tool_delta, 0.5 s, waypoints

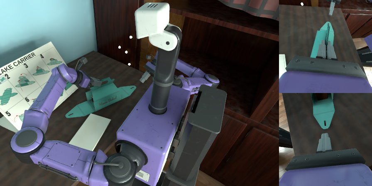R 67 712 946, -60 64 -48, -62 0 78, 0. L -178 609 766, 61 60 52, 65 0 -76, 7. Base. Camera 1525, 4 66 75, 100 -7 0

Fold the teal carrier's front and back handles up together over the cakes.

R558498526499500500501 L504502512500489500498 B500500500
